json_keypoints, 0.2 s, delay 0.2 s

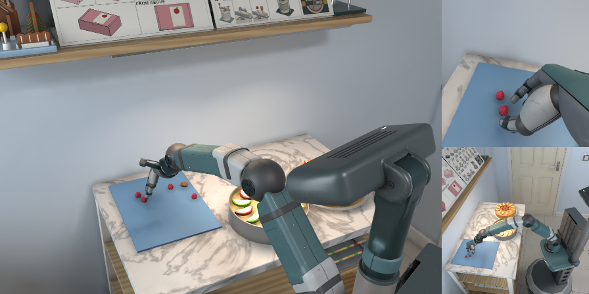R 774 -59 55, 23 38 -90, 76 -64 -7, 16, tips 15 25 124, 16 68 126, 6 44 74. Base. Camera -200 635 894, 59 -63 -50, -72 -69 1
{"arm": {"points": [746.5, -104.2, 162.5, 760.0, -47.4, 56.1, 787.5, -70.4, 53.4], "thumb": [15.1, 25.0, 124.4], "index": [15.6, 68.2, 125.8], "middle": [5.9, 43.6, 74.1]}, "base": [0.0, 0.0, 0.000]}

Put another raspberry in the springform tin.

{"arm": {"points": [759.7, -100.8, 136.1, 772.9, -44.0, 29.7, 800.6, -66.8, 27.0], "thumb": [15.2, 25.0, 124.4], "index": [15.4, 68.5, 125.8], "middle": [5.8, 43.5, 74.2]}, "base": [0.2, 0.0, 0.000]}
